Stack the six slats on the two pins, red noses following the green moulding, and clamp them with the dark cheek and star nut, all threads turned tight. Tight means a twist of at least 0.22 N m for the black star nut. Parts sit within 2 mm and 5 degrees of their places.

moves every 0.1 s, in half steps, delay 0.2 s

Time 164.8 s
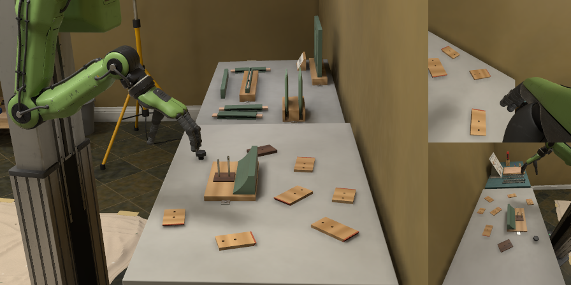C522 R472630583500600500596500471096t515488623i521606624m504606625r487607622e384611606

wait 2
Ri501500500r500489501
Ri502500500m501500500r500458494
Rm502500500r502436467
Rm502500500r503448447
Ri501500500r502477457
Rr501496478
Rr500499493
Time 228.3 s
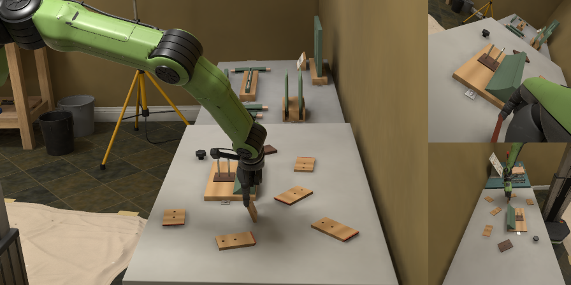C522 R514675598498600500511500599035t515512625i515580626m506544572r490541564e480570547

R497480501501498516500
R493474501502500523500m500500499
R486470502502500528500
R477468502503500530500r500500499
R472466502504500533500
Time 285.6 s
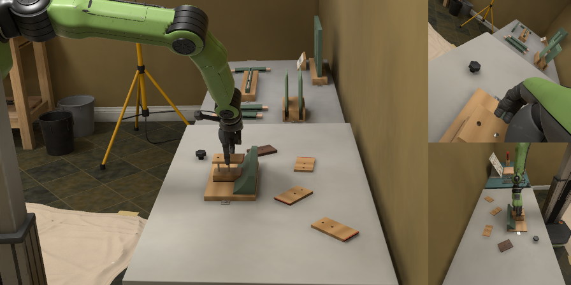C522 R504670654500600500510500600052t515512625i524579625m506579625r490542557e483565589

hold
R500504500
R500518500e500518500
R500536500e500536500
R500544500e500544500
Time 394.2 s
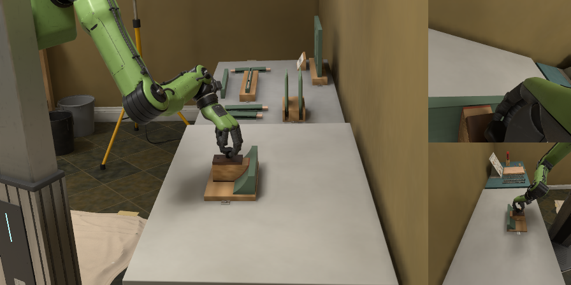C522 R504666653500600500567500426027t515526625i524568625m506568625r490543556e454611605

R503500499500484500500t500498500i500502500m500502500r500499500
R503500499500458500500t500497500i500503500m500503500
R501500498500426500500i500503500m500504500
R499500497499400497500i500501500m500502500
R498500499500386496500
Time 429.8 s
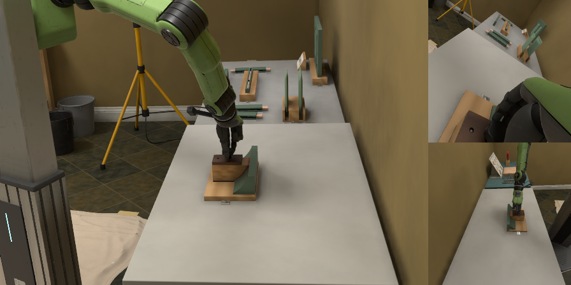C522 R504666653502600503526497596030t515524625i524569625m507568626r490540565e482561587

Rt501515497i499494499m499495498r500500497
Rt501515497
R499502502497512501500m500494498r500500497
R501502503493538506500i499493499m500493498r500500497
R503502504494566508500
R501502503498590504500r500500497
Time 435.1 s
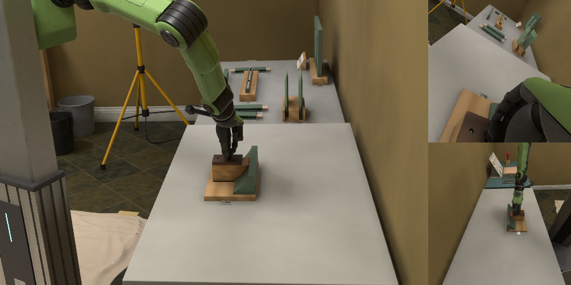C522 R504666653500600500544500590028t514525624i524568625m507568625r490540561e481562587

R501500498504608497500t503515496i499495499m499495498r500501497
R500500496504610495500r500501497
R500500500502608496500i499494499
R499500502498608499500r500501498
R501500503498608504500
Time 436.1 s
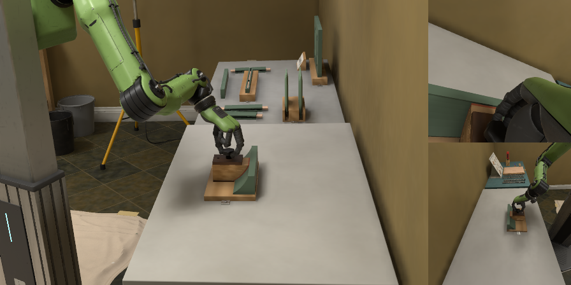C522 R504666653500600501574500433027t514526624i524568625m505567624r490543556e454610603

hold
R501500498500500500500
hold
Rt502510498i499495499m500496499
R503500499t501503500i500498500m500499500
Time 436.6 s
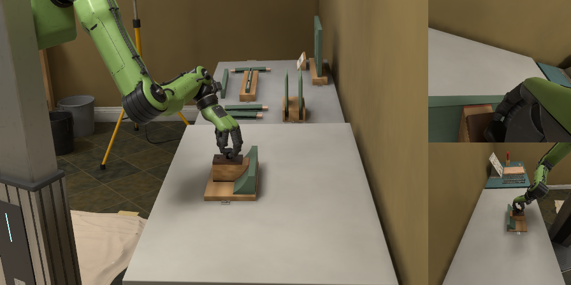C522 R504666653500600500567500426027t514526624i524568625m505567624r490543556e454611605

R503500499500496500500t500499500i500501500m500501500
R502500501500492500500t500498500i500502500m500502500
R500502500500486500500t500498500i500504500m500504500
R502502501500458500500i500503500m500503500
R500500500500426500500m500501500
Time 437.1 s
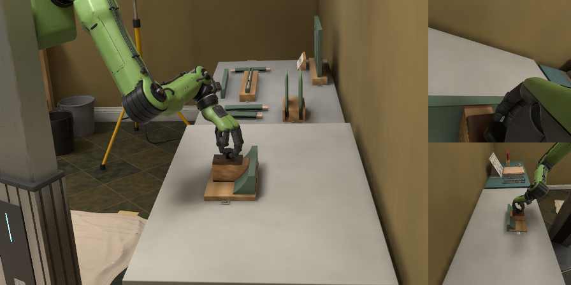C522 R504666653500600500571500430032t514522624i524570625m505569625r490543556e454610604

R499500497499400497500t501500499
R499500497500386496500t500501499
R498500499500382496500
R498500504500382500500
R500502504498382504500t499502500
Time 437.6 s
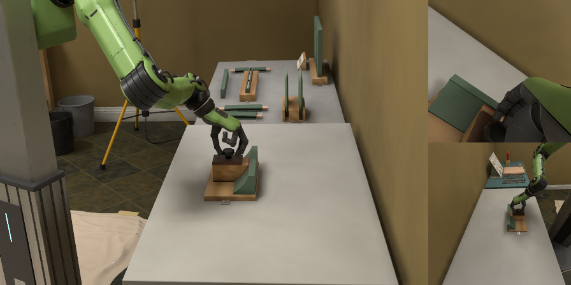C522 R505666653502600500600498508035t515521624i524572625m505570624r490543556e461590584

R500502504497384507500
R498502504499390506500
R497498501502400501500
R497498496506424496500
R497496496507450494500
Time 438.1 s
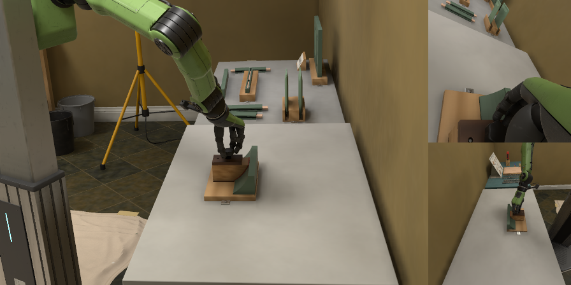C522 R504667654500600499548501588034t514522624i524572625m505570624r490543556e480563586

R499498497504474495500
Rt501499500m500501500r500499504
Rr500499505
Rm501502500r500500506
Rt501504500i500496500m501497501r500499507
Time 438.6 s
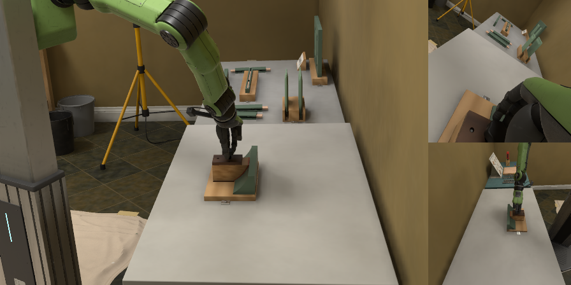C522 R504666653503600503526496597035t514522624i524572625m505571625r490542559e481561587

Ri500495500
Ri500495500
Rt500499500i499500500m500495500
Rt500501500i500499500m500499500
Rt501506499i499496499m500497499r500500499
Rt501512498i499493499m500496498r500500497
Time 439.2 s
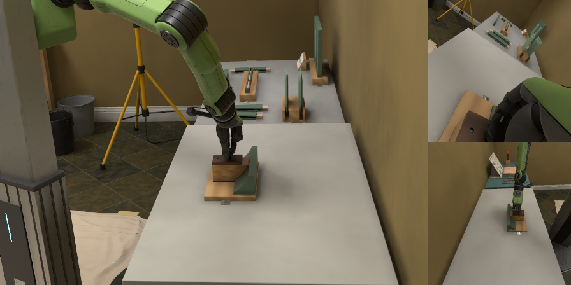C522 R504666653503600503526496597030t515523624i524569626m506568626r490541566e481561587

Rt501510498i499495499
R499500502500504500500t501510498i500494499m500495498r500500497
R501502503496528505500r500500497
R501500503492556507500
R501502503495582506500t502511498r500501497
R502500501499600502500t502513497i499494498r500501497
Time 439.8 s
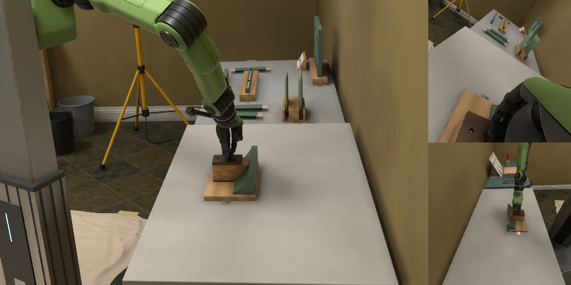C522 R504666653501600501538499592028t514525624i524567626m507567625r490541561e481562586

R499500497502608496500t502515497m499495499
R499500497503608495500t503516496r500501497
R500500500502608496500t503515496i499493498m499494498
R501500503500608500500
R501500503498608504500r500501499
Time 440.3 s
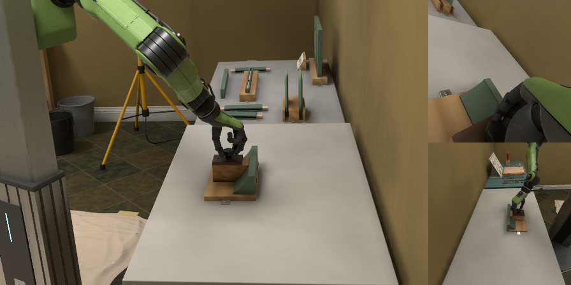C522 R504666653501600501596498528027t515526624i524568625m506567625r490542557e463586583

R504500502500608504500
R504500500499602502500
R503500499498590499500
R503500499498556499500
R503500499498522499500
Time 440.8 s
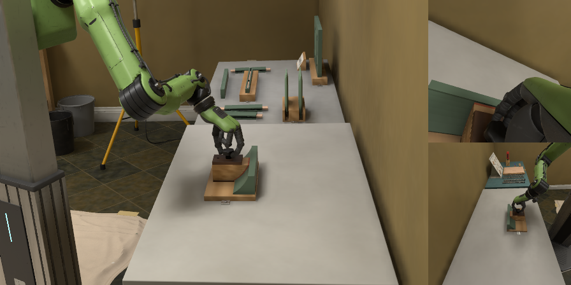C522 R504666653500600501579501439027t514525624i524567625m506567625r490543555e454610602

hold
hold
Rt503510498i498495499m500497499
R502500501
Rt501505499i499497499m500498499
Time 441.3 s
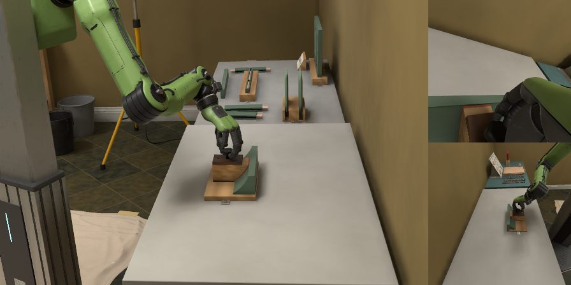C522 R504666653500600500567500426027t514525624i524567625m506567625r490543555e454611605

R502500501500498500500t500501500i501500500m500499500
R502500501500496500500t500499500i501501500m500501500
R500500500500492500500t500498500i501503500m500503500
R501500498500472500500t500498500i500503500m500503500
R501500498500440500500
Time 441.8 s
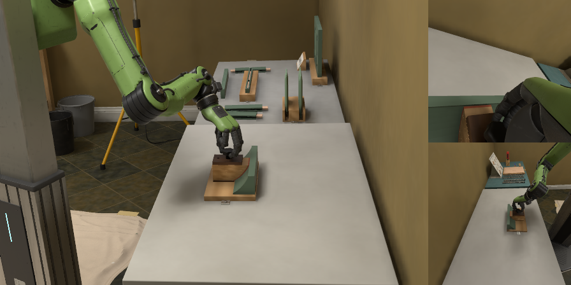C522 R504666653500600500569500428030t514523624i524569625m506568625r490543555e454611604

R501500498500412500500t501499500
R498500499499392497500
R497500501500384496500
R499500502501382498500
R499502502501382503500
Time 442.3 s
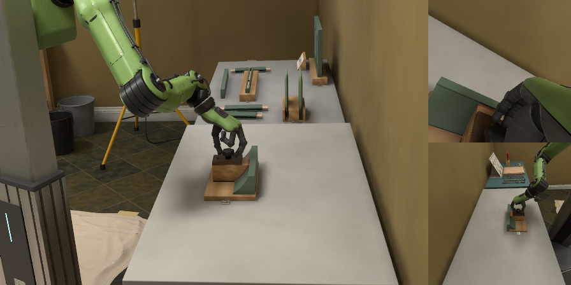C522 R505666653501600499599499487036t515520624i524571625m506570625r490543555e459593586

R498502504497382505500
R498502504497386505500t500501500m500502500r500499503
R499500502501394503500i500501500r500499505
R498498499505412498500r500499505
R499496497507436494500r500499505
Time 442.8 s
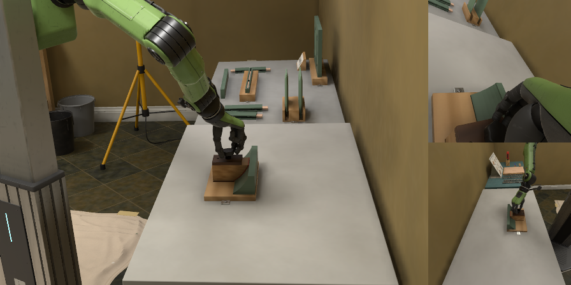C522 R504667653500600499562501578036t515521624i524571625m506571625r490543557e479564585

R497498496505464494500m501500500r500499505
R499498497502484496500r500499504
Ri499500500r500499503
hold
hold
